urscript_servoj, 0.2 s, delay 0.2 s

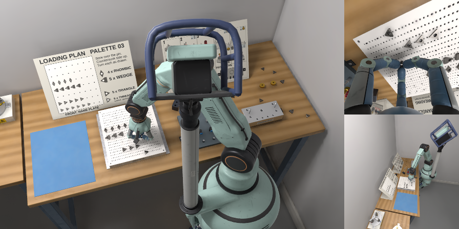R joints -46 24 120 -11 31 19, 276 303 58, 1 0 -100, 81 59 1, 8, tips 0 -12 132, 10 6 132, -10 5 132. Torso joints 283. Base. Camera -523 415 1409, 53 -17 -83, -31 -95 -1
servoj([-0.8037, 0.4157, 2.0952, -0.1850, 0.5432, 0.3284])
rq_move(242)
set_thumb([0.000, -0.012, 0.132])
set_index([0.010, 0.006, 0.132])
set_middle([-0.010, 0.005, 0.132])
set_torso([0.283])
set_base([0.000, 0.000, 0.0000])

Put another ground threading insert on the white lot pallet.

servoj([-0.9649, 0.4326, 2.1537, -0.2089, 0.4832, 0.6935])
rq_move(255)
set_thumb([0.000, -0.009, 0.130])
set_index([0.006, 0.004, 0.129])
set_middle([-0.006, 0.002, 0.128])
